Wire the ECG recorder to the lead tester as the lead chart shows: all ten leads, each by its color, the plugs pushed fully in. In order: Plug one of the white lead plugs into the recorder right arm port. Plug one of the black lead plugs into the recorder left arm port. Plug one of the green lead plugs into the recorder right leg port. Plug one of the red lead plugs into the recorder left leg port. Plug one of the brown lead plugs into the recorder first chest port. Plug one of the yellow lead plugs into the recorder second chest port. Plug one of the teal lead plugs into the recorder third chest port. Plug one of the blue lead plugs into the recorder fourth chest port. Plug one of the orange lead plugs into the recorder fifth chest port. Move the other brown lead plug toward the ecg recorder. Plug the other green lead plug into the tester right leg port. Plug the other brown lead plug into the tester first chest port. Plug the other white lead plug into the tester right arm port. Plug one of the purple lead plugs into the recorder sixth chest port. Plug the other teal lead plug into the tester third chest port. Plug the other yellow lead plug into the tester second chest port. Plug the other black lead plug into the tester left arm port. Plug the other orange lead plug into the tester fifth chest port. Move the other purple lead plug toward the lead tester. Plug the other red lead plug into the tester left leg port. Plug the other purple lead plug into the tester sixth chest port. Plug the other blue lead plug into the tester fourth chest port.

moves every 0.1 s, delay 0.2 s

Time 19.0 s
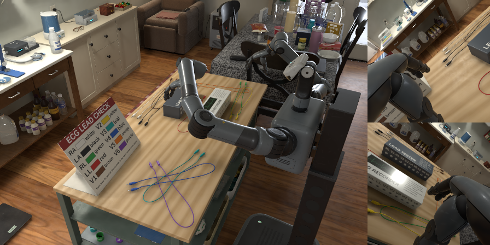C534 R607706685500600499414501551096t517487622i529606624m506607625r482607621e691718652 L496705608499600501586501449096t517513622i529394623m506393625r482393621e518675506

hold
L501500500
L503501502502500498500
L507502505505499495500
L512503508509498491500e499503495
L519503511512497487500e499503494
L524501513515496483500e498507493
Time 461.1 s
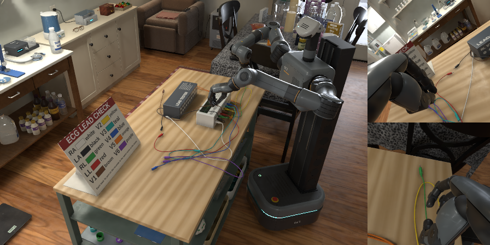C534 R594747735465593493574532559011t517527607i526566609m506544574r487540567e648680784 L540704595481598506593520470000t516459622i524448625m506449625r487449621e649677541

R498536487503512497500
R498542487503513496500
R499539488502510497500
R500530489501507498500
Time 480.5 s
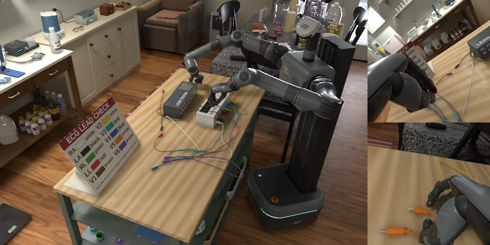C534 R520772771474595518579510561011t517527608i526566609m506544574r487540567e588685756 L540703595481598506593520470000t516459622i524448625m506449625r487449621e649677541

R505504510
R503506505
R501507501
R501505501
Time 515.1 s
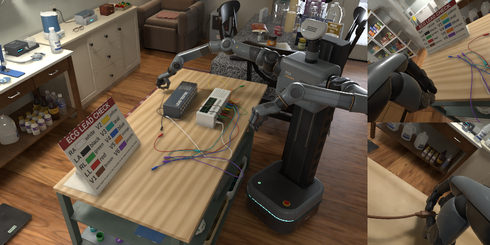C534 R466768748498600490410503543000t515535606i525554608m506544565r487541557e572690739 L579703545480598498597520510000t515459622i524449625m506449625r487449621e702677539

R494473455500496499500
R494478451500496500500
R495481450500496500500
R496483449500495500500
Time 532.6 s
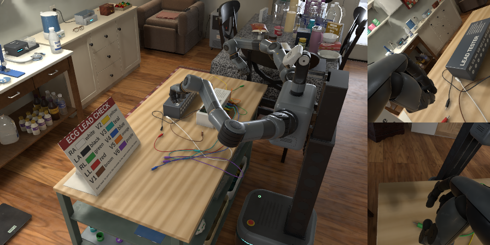C534 R606753770521595523548510413011t517527608i526566609m506544575r487540566e641692722 L495718624488598517556520419000t515459622i524449625m506449625r487449621e548692514

R489536495500517499500 L500500499
R487544495500518499500
R488540495501515499500
R493525496501509500500
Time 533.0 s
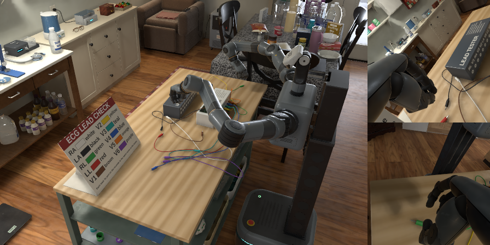C534 R604761769525595520536510407011t517527608i526566609m506544575r487540566e638697723 L495718624488598517556520419000t515459622i524449625m506449625r487449621e548692514

hold
hold
hold
Li500502500
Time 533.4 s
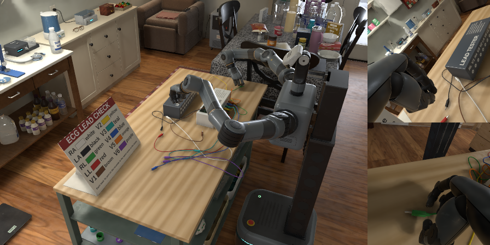C534 R601772767528594517523510403011t517527608i526566609m506544575r487540566e634704723 L495718624488598517556520419000t515459622i524449625m506449625r487449621e548692514

Lt499507502i501490502m500496500r500499500
Lt495531504i503463502m500475504r499490503
Lt497558496i506435491m500442498r496458502
Lt500561487i507435481m500431485r494438493
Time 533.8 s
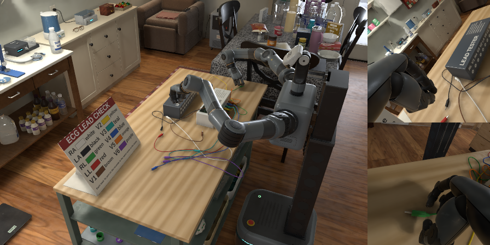C534 R601772767528595517523510403011t517527608i526566609m506544575r487540566e634704723 L495718624488598517556520419000t515460623i524447625m506448625r487448621e548692514

Lt503545483i504461482m500447479r494439483
Lt504526486
Lt503513491i501493494
L500500500r499493494
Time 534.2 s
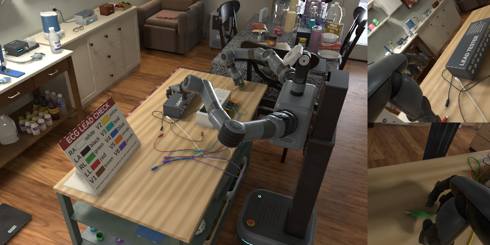C534 R601772767528595517523510403011t517527608i526566609m506544575r487540566e634704723 L495718624488598517556520419096t513524615i531377612m506379615r482389617e548692514

R500500500 Lm500499499r499495496
Lt501501499
L501499501t501498501i500504503m500503502r500503503
L507492507t501496503i499506505m500505504r501505504
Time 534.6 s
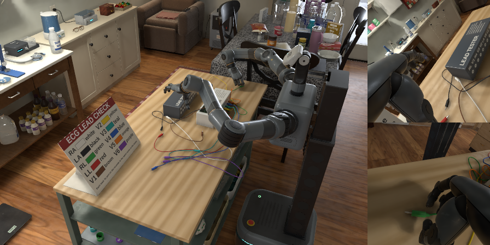C534 R601772767528595517523510403011t517527608i526566609m506544575r487540566e634704723 L495718624488598517556520419096t516537607i532370607m506369608r480371605e548692514

L515487516500499500500t501495503m500505504r501505504
L525493527499496499500t500498501i500501500m500500501
L533503536497493498500t500492505i500504502m500502501
L538512541497491498500t500499501i500501501m500501500
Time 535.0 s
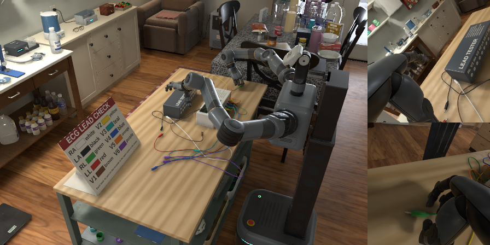C534 R600772767528595517523510403011t517527608i526566609m506544575r487540566e634704723 L498715628488598517556520420096t517533609i531375611m506373611r480374608e547691516

L539516542497489498500t500494504i500504503m500503501e485497540
L538518540497488497500t500502499i500499500m500501501e487496546
L538519540497487497500m500500501e489497551
L538521540497487497500
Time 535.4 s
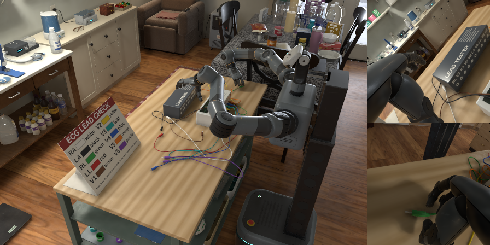C534 R601772767528595517523510403011t517527608i526566609m506544575r487540566e634704723 L513719644490599511567515427096t517529612i531378612m506375612r480375609e541691531

L537522540497487497500
L537524540497488496500
L537524539498488496500e506503557
L535526537498489497500e511502555
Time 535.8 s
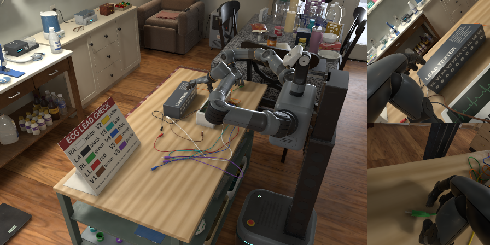C534 R601772767528595517523511403011t517527608i526566609m506544575r487540566e634704723 L530728662494600505581508442096t517531611i531377612m506375612r480375609e537690554

L532527533498491498500
L524527525499493498500
L515524516500496498500
L507515507
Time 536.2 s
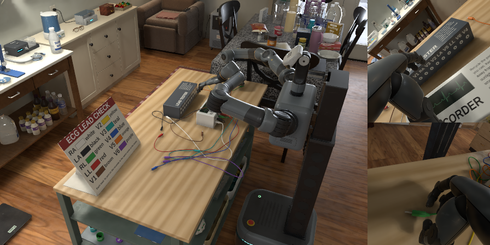C534 R601772767528595517523511403011t517527608i526566609m506544575r487540566e634704723 L545740678498600500590502456096t517531611i531377612m506375612r480375609e541692578

hold
hold
L500500500
hold
